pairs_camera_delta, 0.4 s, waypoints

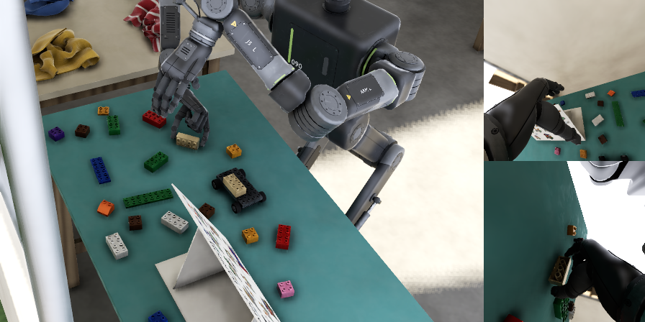R -153 -65 1962, -26 97 -1, 95 25 -15, 49, tips 15 4 125, 15 91 125, 6 44 65, -10 41 57, -22 41 51. L -142 -143 1500, -8 72 69, 68 -47 56, 96, tips 15 12 123, 21 -106 124, 4 -106 125, -13 -107 122, -28 -104 102. Base. Camera 1341, 8 -72 -69

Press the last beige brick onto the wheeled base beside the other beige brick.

R: position x=+4 y=-31 z=-32 rotation rx=+12.8 ry=+3.5 rz=-2.3 grip=+3 thumb thumb_x=+0 thumb_y=-3 thumb_z=+0 index index_x=+0 index_y=+2 index_z=+0 middle middle_x=+0 middle_y=+0 middle_z=+9 ring ring_x=+0 ring_y=-1 ring_z=+7 little little_x=+1 little_y=-2 little_z=+8 | L: position x=+0 y=+0 z=+0 rotation rx=+0.1 ry=+0.0 rz=+0.0 | base forward=+0 left=+0 turn_left=+0.0
